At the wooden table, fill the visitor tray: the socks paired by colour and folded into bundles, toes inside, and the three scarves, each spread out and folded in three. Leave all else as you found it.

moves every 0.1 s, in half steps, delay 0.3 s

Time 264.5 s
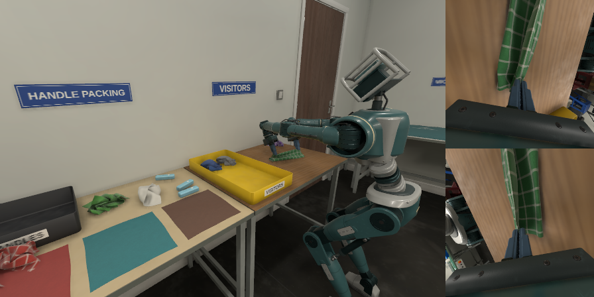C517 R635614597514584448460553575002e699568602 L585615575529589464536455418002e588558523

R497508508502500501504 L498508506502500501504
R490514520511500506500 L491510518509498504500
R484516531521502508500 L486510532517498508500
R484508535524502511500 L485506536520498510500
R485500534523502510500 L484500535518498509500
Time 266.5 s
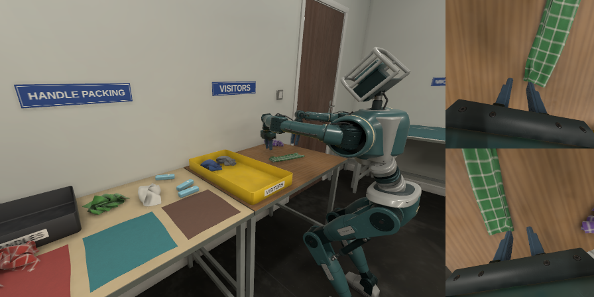C517 R632607611488599494459500591030e712560606 L576606585512599507545500411030e571548507

R524466548498530506500 L559502502496508509500
R522468547498530506500 L557504500496506509513
R519472544499530504500 L552502501496506509500
R515472544499528504503 L549502502497506508511
R513476542500528507500 L546504499498504506500
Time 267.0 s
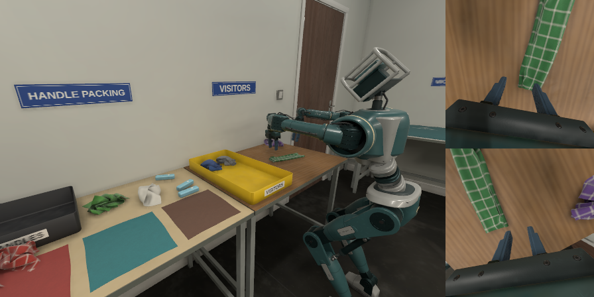C517 R636600621483598496479500598033e718558606 L588607585506600503541500409063e574546510

R510480540500528507500 L540504500496502505506
R507484538501528508500 L534504501498502503500
R505486536501526508500 L527504498499502502504
R502490534501526508500 L522506497
R500492533501526508500 L520508497500500500504
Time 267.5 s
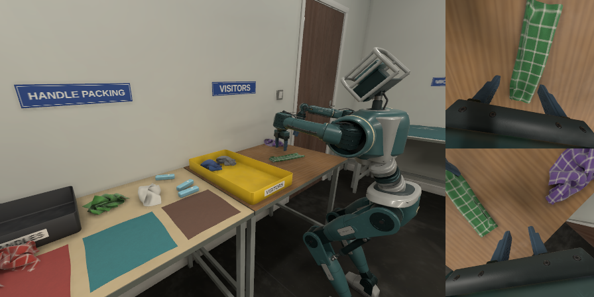C517 R639594631477597500503500600036e721556607 L599607586501600500538500407080e578544515

R499494532503526510500 L518512499
R499494532504528511500e509492502 L518512499500500500504
R496494532504528511500 L517514498
R496494532506528509500 L514516498
R493496530506528509500 L511518498
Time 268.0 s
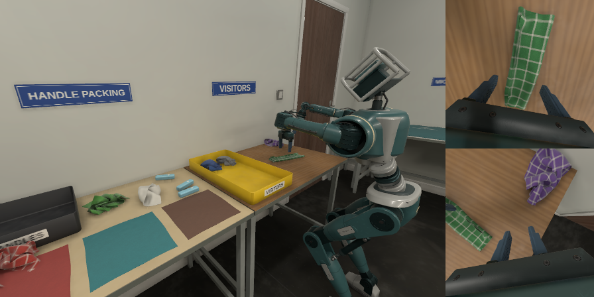C517 R639592640470595509528500596036e724555607 L604609586500600500537500407092e580545516

R492498527506526512500 L508518499500500500503
R491498526508526513500 L507520498
R489498524507526510500 L506520499
R492498514505516506500 L503512500
R496500505 L500504500
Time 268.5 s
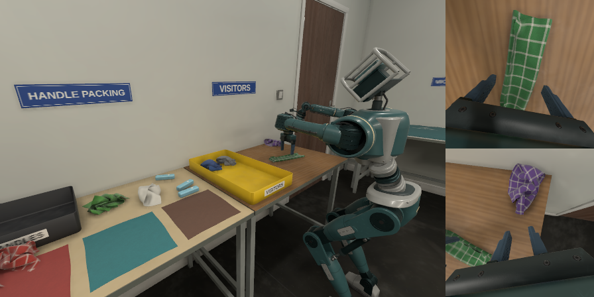C517 R638590649464591522553500585036e725555606 L608614585500600500537500407095e581548517

hold
hold
L498510499
L498520499e502500501
L500526497e500506500
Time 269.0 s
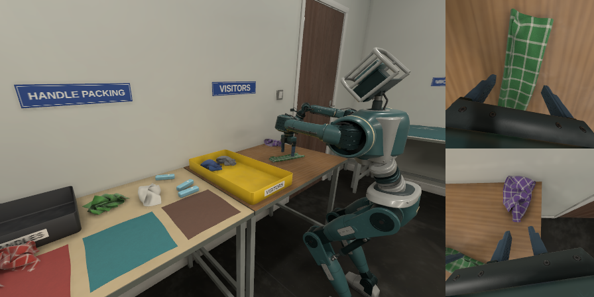C517 R636590651463588529561500580036e724556606 L608616585500600500537500407095e581549517

L501524498500500500497
L500524497
L500522497
L501514498
hold
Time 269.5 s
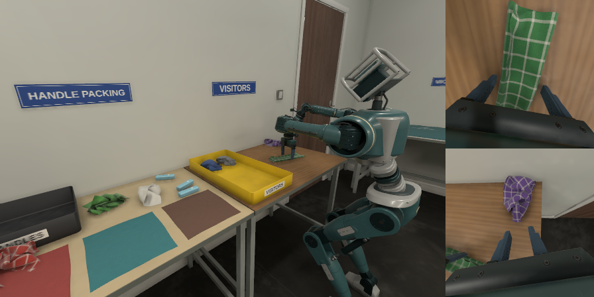C517 R636590651463588529560500580036e724555606 L608623584500600500537500407092e581551518

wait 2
L500500500500500500460
L500500500500500500460
L500500500500500500460
L500500500500500500460
L500500500500500500490
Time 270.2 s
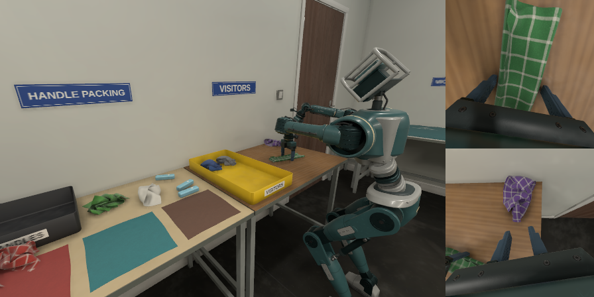C517 R636590651463588529560500580036e724555606 L608625584500600500537500407086e581552518

L500500500500500500490
L500500500500500500490
L500500500500500500490
L500500500500500500490
L500500500500500500490
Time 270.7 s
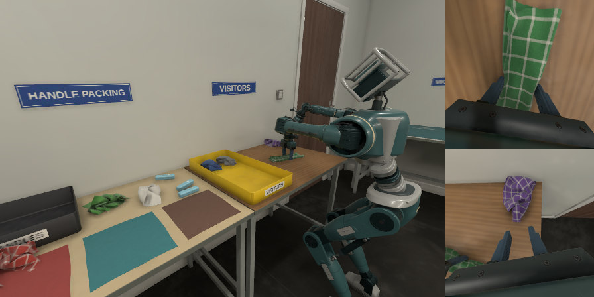C517 R636590651463588529560500580036e724555606 L608625584500600500537500407057e581552518

L500500500500500500490
L500500500500500500490
L500500500500500500490
L500500500500500500491
hold
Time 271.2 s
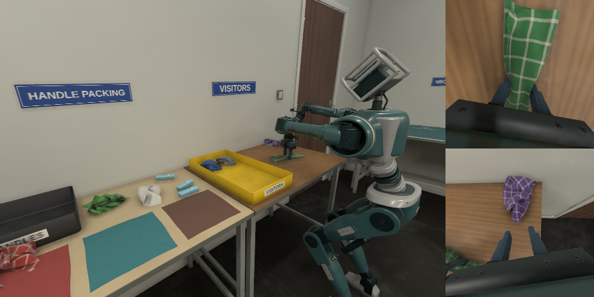C517 R636590651463588529560500580036e724555606 L608625584500600500537500407035e581552518

hold
hold
hold
L500500500500500500493
hold
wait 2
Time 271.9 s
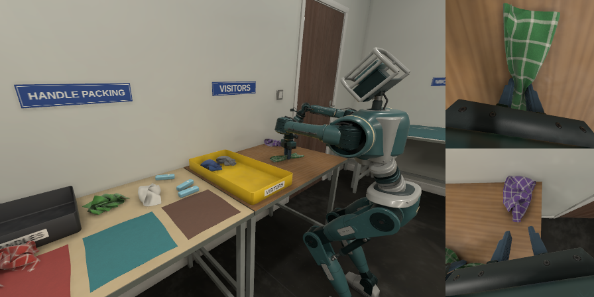C517 R636590651463588529560500580036e724555606 L608625584500600500537500407019e581552518

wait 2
L500488500
L498476499
L498468499
L498466499
L494464498
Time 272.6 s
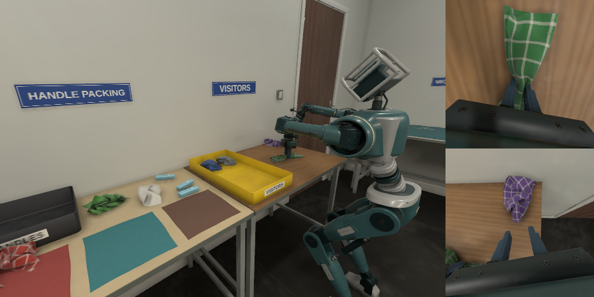C517 R636590651463588529560500580036e724555606 L608621584500600500537500407016e580551517

L489460494
L484454491
L480456490
L486472492
hold
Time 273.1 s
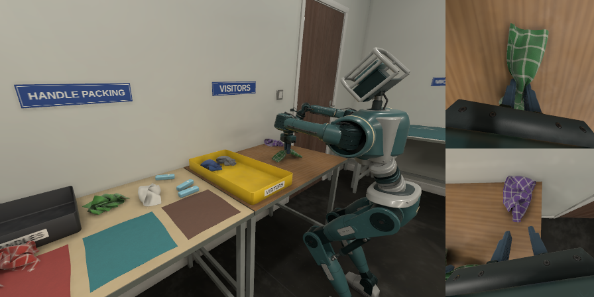C517 R636590651463588529560500580036e724555606 L605610583500600500537500407016e578545515

hold
hold
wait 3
L486470495499496502500
L473438490499492504500
L466428485499490504500
